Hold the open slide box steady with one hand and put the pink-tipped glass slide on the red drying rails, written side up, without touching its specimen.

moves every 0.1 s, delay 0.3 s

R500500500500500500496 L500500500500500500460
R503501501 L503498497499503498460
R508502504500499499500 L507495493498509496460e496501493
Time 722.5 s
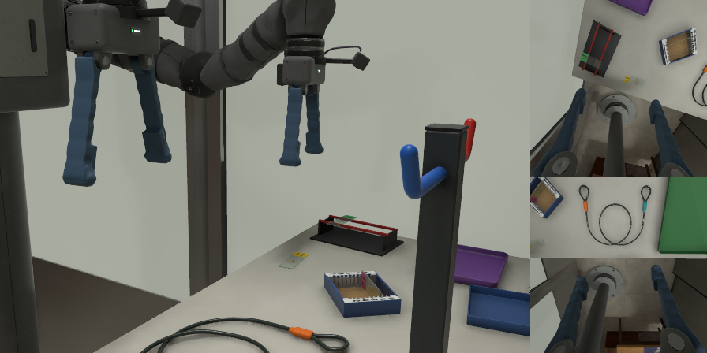C512 R460525389500600500463500407124e381474367 L516534468500600500463500407124e467499529

R518506508500497497500 L516490486497520491500e492503484
R528509512501495495500 L525486478497531485460e488504477
R537512515501494494500 L532482472498541479460e485505474
R542514517501493493500 L536481468500546475460e484507474
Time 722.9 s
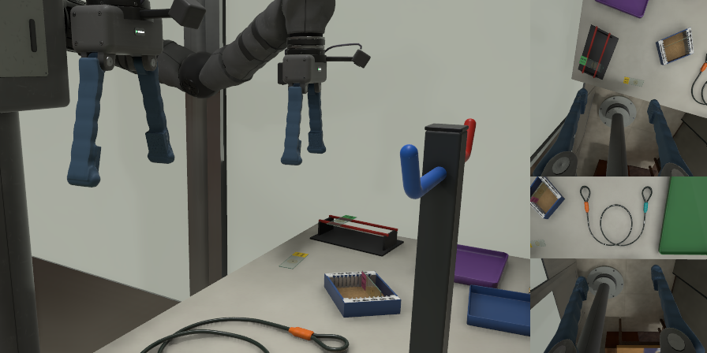C512 R462525389500600500464500407121e381474368 L517533467502600498458500409108e466499528

R544516519500493492500 L537482468502548472460
R545517519500492491500 L537484469505548470460
R545517519500492491500 L535486470508547468468
R545518518500492490500 L534487470511546467500e488517492
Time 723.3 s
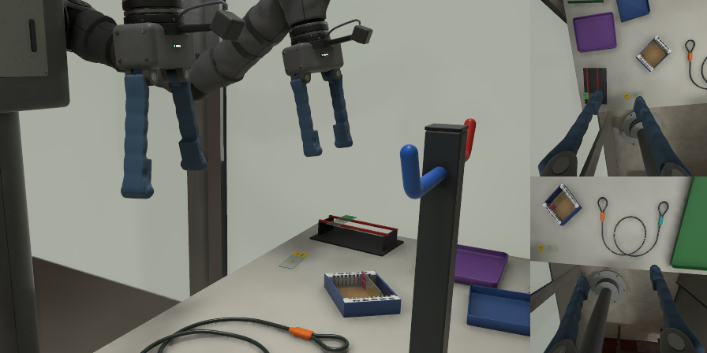C512 R474529394507600502470503405120e389478372 L528528458522597490423511438049e462500520

R544519518499492490500 L532490471514544466500
R543521518499491490500 L531492473517542465500
R543522518499491489500 L529495475520540463500
R543523518499491489500 L527497476522538462500
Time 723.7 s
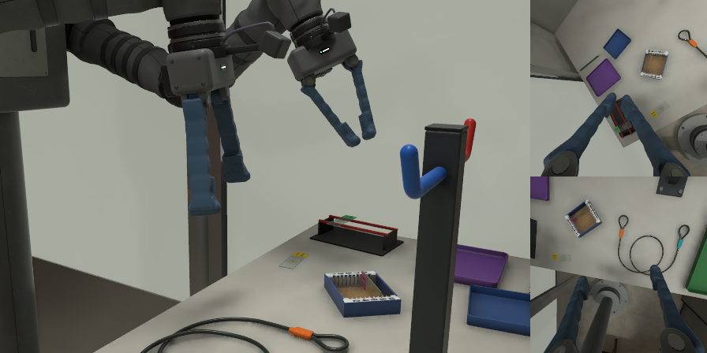C512 R489535400516599503480506402120e397484379 L539523448547586480411545488011e458504516

R542525517499491488500 L525500477524535461500e495523512
R541526517498490488500 L524501478526532461500e497521514
R540528516498490488500 L522505480529529460500e498519515
R539529515497490487500 L520507481531527459500e498517514
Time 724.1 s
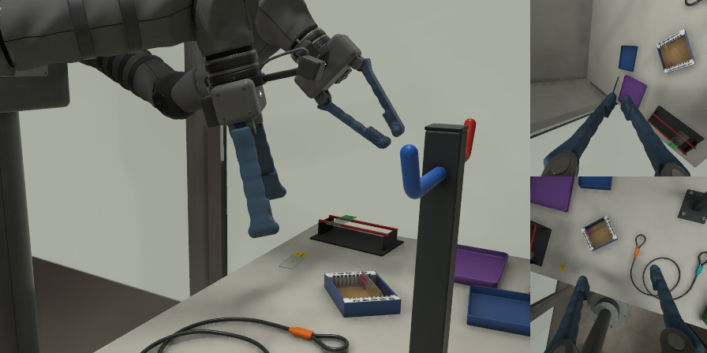C512 R503542406526596504491507401120e404490386 L549522439567568471442573537011e455510516

R536531514497490487500 L518510483532523459500e498515512
R534532513496490487500 L516511484532520460500
R527529511497492488500 L512512487528515465500
R520523508497494490500 L508511490521510474500
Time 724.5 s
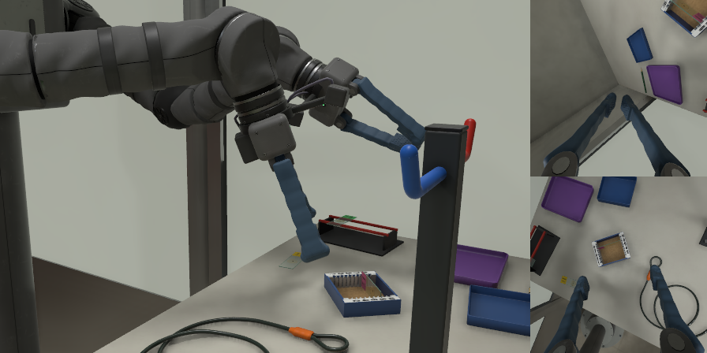C512 R516552412537593506503505400120e409497394 L557523433583544465495568573011e455515520

R512514504498496493500 L504506494513506483500
hold
L501501499
hold
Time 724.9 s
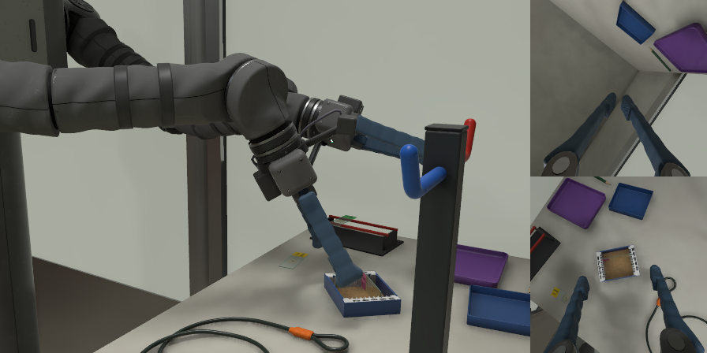C512 R525561415548588507513501401120e411503399 L561526429589523461529538588011e454518521

R500500500
hold
hold
L501498500502501498500
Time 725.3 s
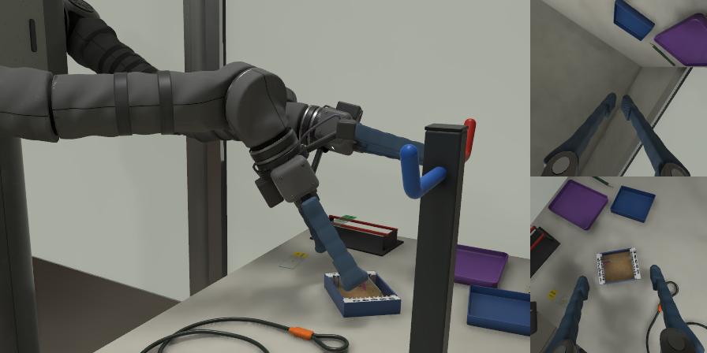C512 R526562415550587507514500401120e411504400 L561527428590519460532534588011e453518521

L503493500506503494500
L505486499512506487500e501501503
L507478497518509479500e500502503
L507473495526511472500e499503503
L505470493533513465500e500503504
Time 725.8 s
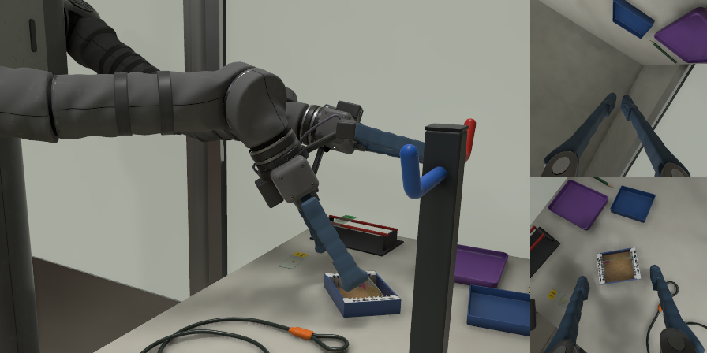C512 R526562415550587507514500401120e411505400 L562526428590518459535530589011e454518522

L501471491540514459500e500504505
L496475489545515454500e500505506
L490484487550516451500e500506507
L485496486554516448500
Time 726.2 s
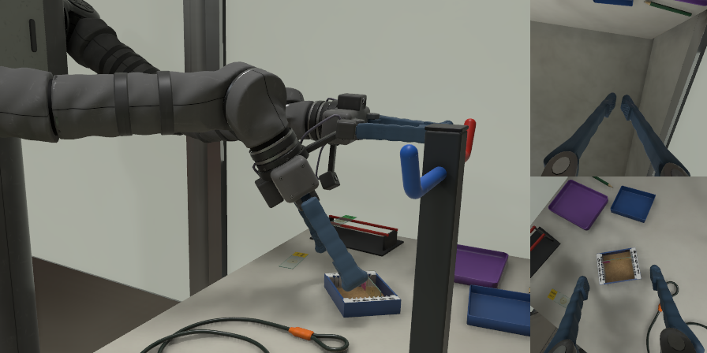C512 R526562415550587507514500401120e411505400 L564516426587502451549488586011e454519522

L481508486556517447500
L479522488556517447500
L478535492555518449500e500505507
L478546496552519453500e498506505
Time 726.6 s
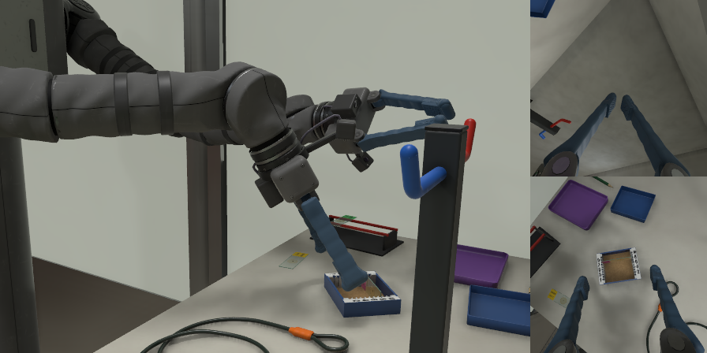C512 R526562415550587507514500401120e411505400 L561512422573489432534420549011e454520524

L479552501549519457500e499505505
L481554506544518463500e500503505
L484551510538517469500e501502505
L487545511531515475500e501501504
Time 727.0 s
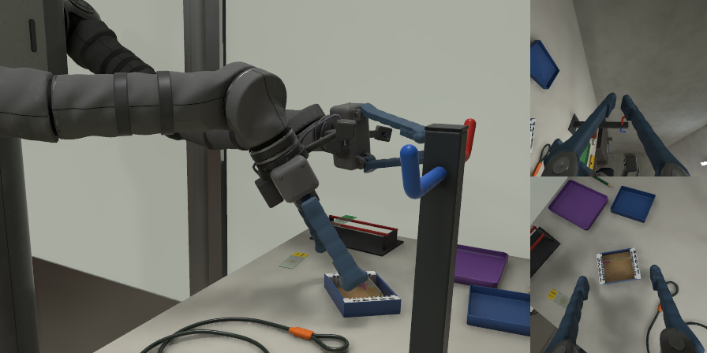C512 R526562415550587507514500401120e411505400 L553523419553501415481403487011e454522527

L491535510523512482500e501500503
L494523507515508489500e501500502
L497511504
L499504502
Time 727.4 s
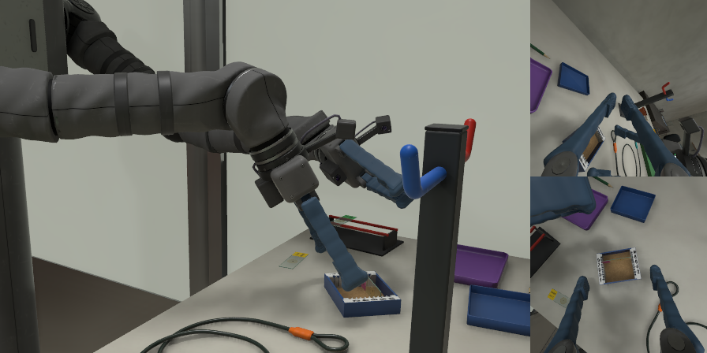C512 R526562415550587507514500401120e411505400 L548540422541521411444429458011e454523528

hold
hold
L500500500500500500500
hold
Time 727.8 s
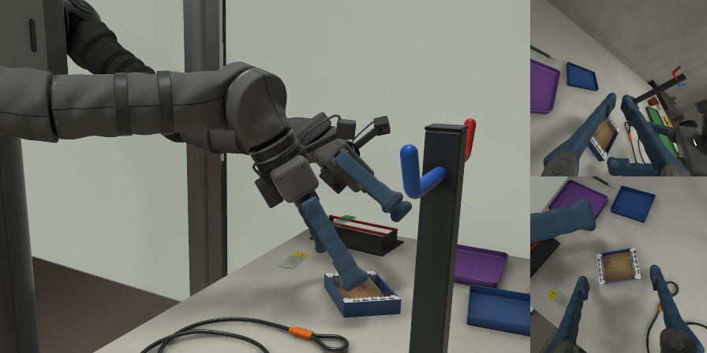C512 R526562415550587507514500401120e411505400 L547544424538527411437438454011e454524529

R500501500 L499501499501501499500
R500502500 L495504499504502497500
R500505500 L490509497508505493500
R500508500 L483516496514509488500
R500511500 L479521495518513484500
R500512500 L478524495521516481500
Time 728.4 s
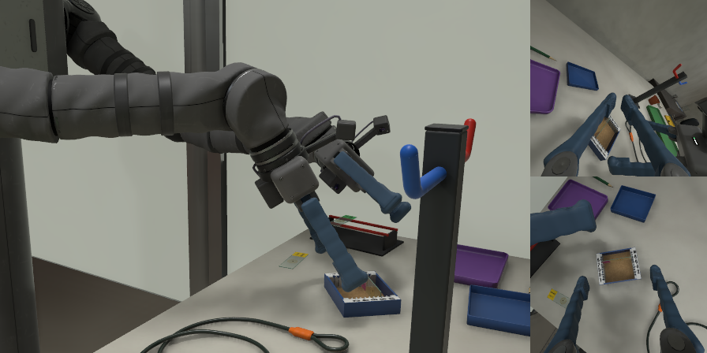C512 R526562415550587507514500401120e411505400 L546545423537528411435440454011e454523529

R500513499 L480524495521518480500
R500513499 L483524496522520479500
R500514499 L486524497521521480500
R500513500 L489523498520522481500
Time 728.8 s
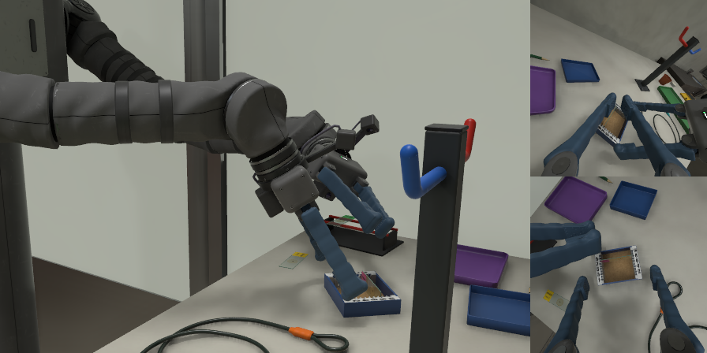C512 R526566416550587507514500401120e411506401 L540552422530540413419463455011e454524530

R500511500 L493521499516518485500
R500508500 L496518500510512491500
R500506500500500500472 L498513500
L499508500
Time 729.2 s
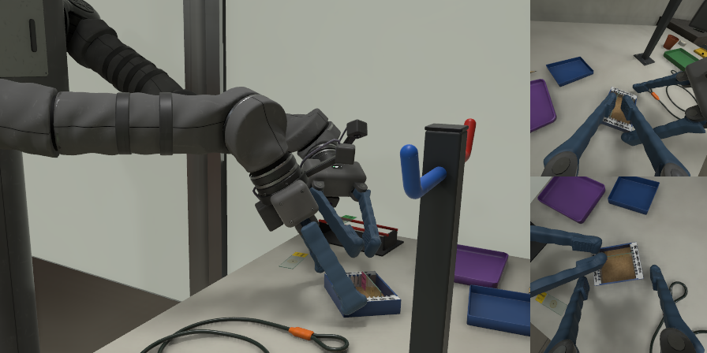C512 R526570415549587507514500401120e411508402 L535560421521553418404494471011e456519527

hold
hold
hold
hold
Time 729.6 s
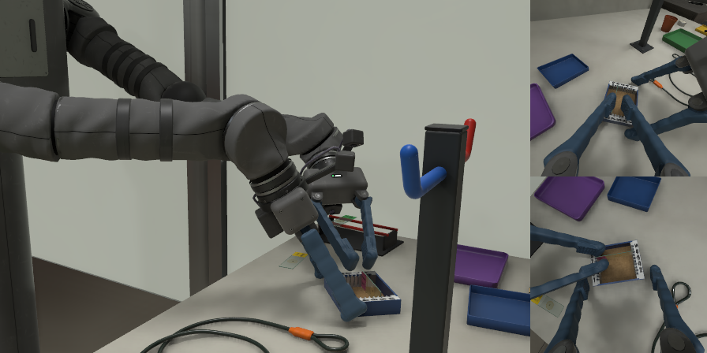C512 R526572415549587507514500401120e411509403 L534564421518557420402500478011e457515524

hold
hold
hold
R499500501500499500500
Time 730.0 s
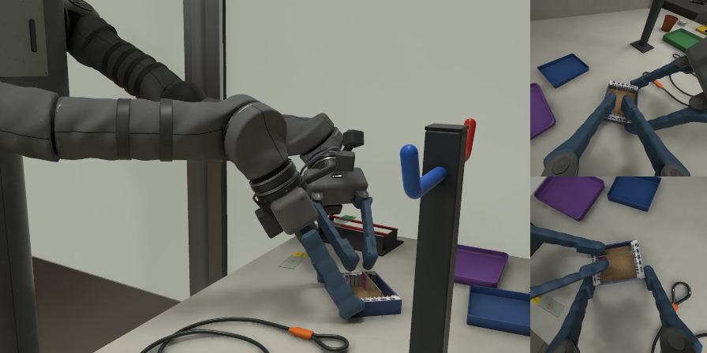C512 R526572415549587507514500401097e411509403 L534564421518557420402500478011e457515524

R497500501500497500500
R495500501500495500500
R495500501500494500500
R496500501500494500500
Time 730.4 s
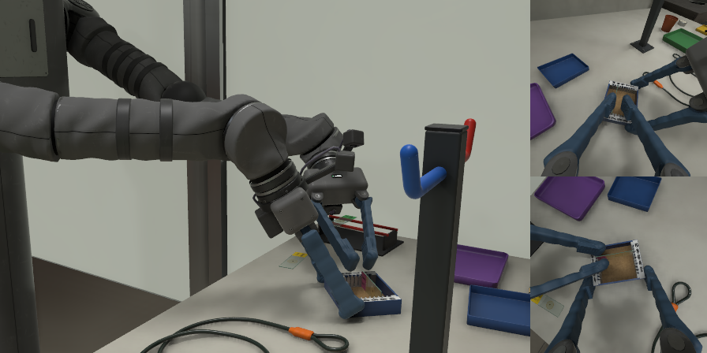C512 R526572415549587507515500401097e411509403 L534564421518557420402500478011e457515524

R497500500
hold
hold
hold
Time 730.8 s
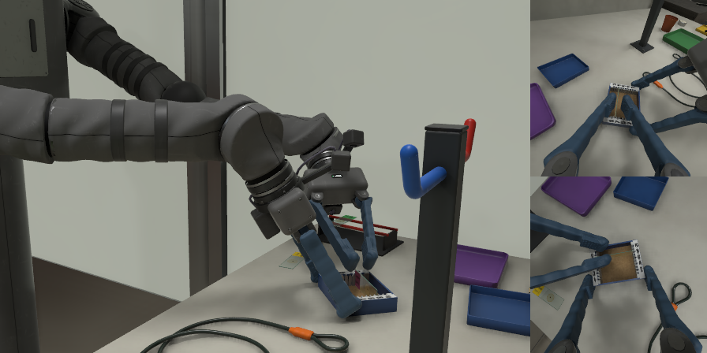C512 R524572416549587510521500402097e410509402 L534564421518557420402500478011e457515524

L500502500
L500505499
L500509499
L500511499
L500511500
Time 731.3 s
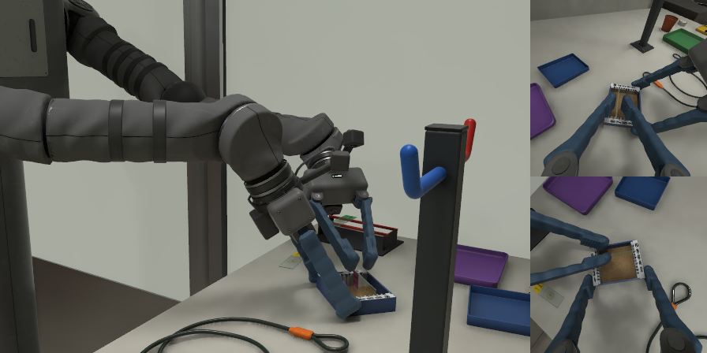C512 R524572416549587511522500402097e409509401 L534564421518557420402500478011e457515524

L500508500
hold
L500502500
hold
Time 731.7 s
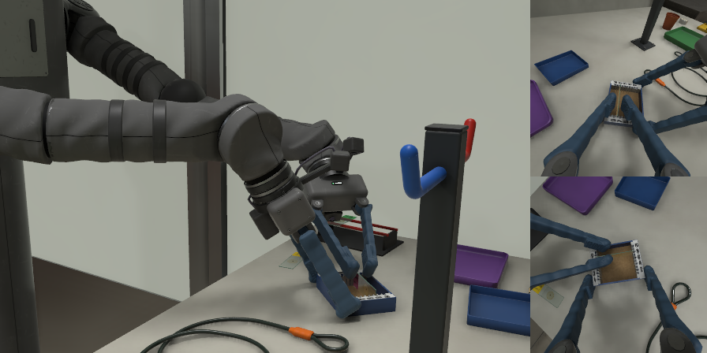C512 R524572416549587511522500402097e409509401 L534567421518557420402500478011e457513522

L500501500500500500489
hold
hold
hold
hold
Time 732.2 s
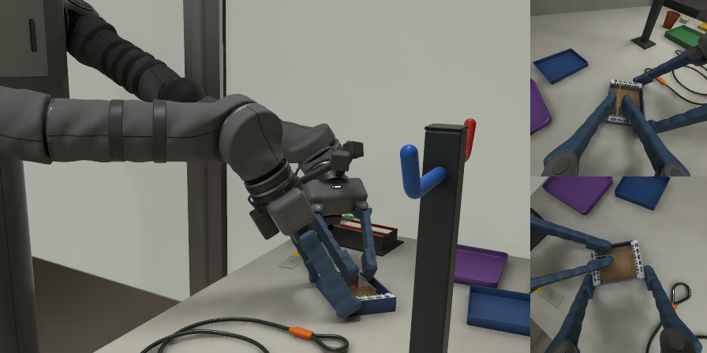C512 R524572416549587511522500402097e409509401 L534568421518557420402500478011e457513521

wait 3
L500498500
L500495500
L500491500
L500487500
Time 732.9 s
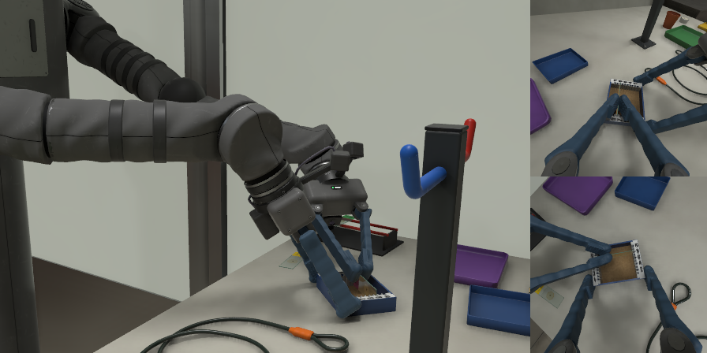C512 R524572416549587511522500402097e409509401 L534569421518557420402500478000e457513521

L500484500
L501482502500498501500
L503482506499489503500
L504482511498479506500
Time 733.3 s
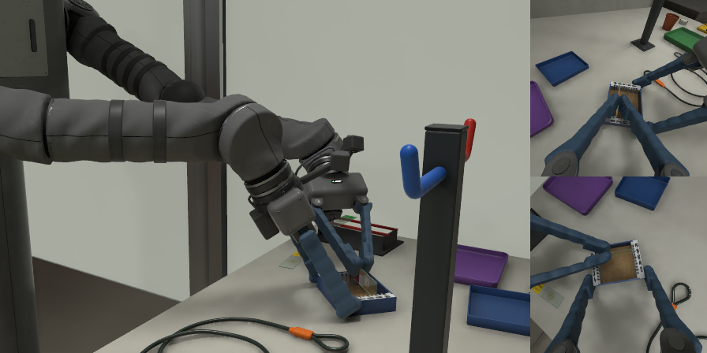C512 R524572416549587511522500402097e409509401 L534565421518557420402500478000e457514522

L504483515496471508500
L504484519494468509500
L506486523493466509500
L507488527492465508500
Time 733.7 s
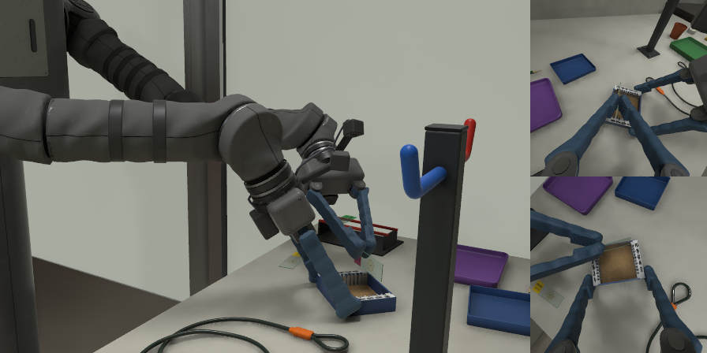C512 R524572416549587511522500402097e409509401 L535559423527558423407496464000e456519528

L508490531492465507500
L509491533491465507500
L509493535491465506500
L509495536491465505500
